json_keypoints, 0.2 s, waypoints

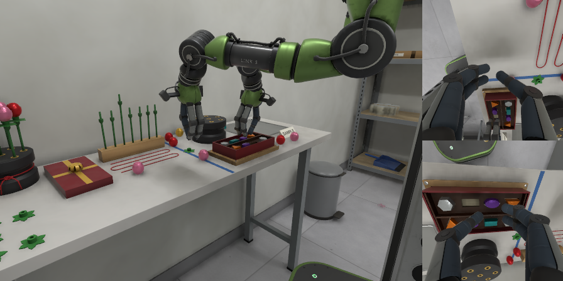R 411 24 88, 9 13 -99, 15 98 14, 32, tips 0 -25 145, 12 24 147, -12 24 146. L 492 236 122, -4 2 -100, 88 -48 -4, 11, tips 0 15 145, 12 -13 146, -12 -14 147. Base. Camera 63 819 334, 50 -81 -31, -85 -52 -1
{"right": {"points": [399.9, 8.5, 206.4, 407.0, -1.6, 84.2, 414.9, 49.4, 91.6], "thumb": [0.0, -25.3, 145.3], "index": [11.5, 23.9, 146.8], "middle": [-11.5, 24.1, 146.3]}, "left": {"points": [496.3, 233.7, 241.7, 505.6, 228.2, 121.2, 478.2, 243.3, 122.5], "thumb": [0.0, 14.7, 145.3], "index": [11.5, -13.3, 146.1], "middle": [-11.5, -14.1, 146.9]}, "base": [0.0, 0.0, 0.000]}

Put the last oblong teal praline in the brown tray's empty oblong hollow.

{"right": {"points": [431.4, -17.7, 243.6, 440.9, -32.2, 121.9, 438.9, 20.1, 126.9], "thumb": [0.0, -25.4, 145.2], "index": [11.5, 23.5, 146.7], "middle": [-11.5, 24.9, 146.5]}, "left": {"points": [496.0, 233.4, 241.8, 505.3, 228.0, 121.3, 477.8, 243.2, 122.6], "thumb": [0.0, 15.0, 145.4], "index": [11.5, -12.9, 145.7], "middle": [-11.5, -13.9, 146.9]}, "base": [0.0, -0.1, 0.000]}
